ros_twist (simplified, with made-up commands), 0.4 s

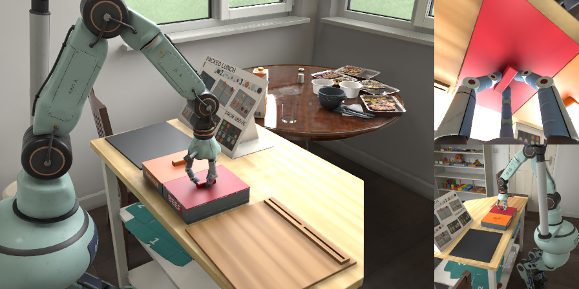R 379 58 73, 1 0 -100, -36 93 0, 25, tips 0 -18 148, 19 11 147, -19 11 147. Base. Camera 196 -1033 752, 18 88 -45, 98 -20 0

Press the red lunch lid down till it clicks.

twist: {linear: {x: 0.001, y: -0.002, z: -0.020}, angular: {x: -0.01, y: -0.03, z: 0.00}}
gripper: {position: 0.010}
thumb: {thumb_x: 0.000, thumb_y: 0.000, thumb_z: 0.000}
index: {index_x: 0.000, index_y: 0.000, index_z: 0.000}
middle: {middle_x: 0.000, middle_y: 0.000, middle_z: 0.000}
cmd_vel: {linear: {x: 0.000, y: 0.000}, angular: {z: 0.000}}
